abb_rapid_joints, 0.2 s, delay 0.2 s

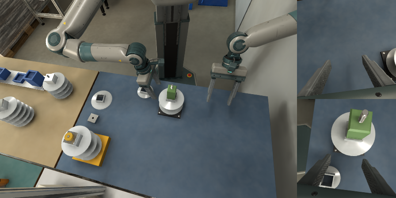R joints 59 44 -81 126 63 -77 5, 473 -127 145, 8 25 -97, 96 -28 0, 80. L joints 92 40 -122 127 -142 62 -88, 572 159 180, 48 -13 -87, -26 -97 0, 80. Torso joints 847. Camera 909 -105 875, -47 -8 -88, 2 100 -10
T_ROB_R: MoveAbsJ [59.1,44.4,-80.8,125.6,63.0,-77.1,5.4], vmax, fine, tool0;
T_ROB_R: g_MoveTo 80.0;
T_ROB_L: MoveAbsJ [92.0,40.0,-122.0,127.2,-142.4,61.6,-88.2], vmax, fine, tool0;
T_ROB_L: g_MoveTo 79.9;
Set_torso [847.3];

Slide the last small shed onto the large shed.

T_ROB_R: MoveAbsJ [50.8,56.2,-82.8,133.7,55.2,-71.4,5.3], vmax, fine, tool0;
T_ROB_L: MoveAbsJ [92.0,39.9,-122.0,127.1,-142.3,61.6,-88.3], vmax, fine, tool0;
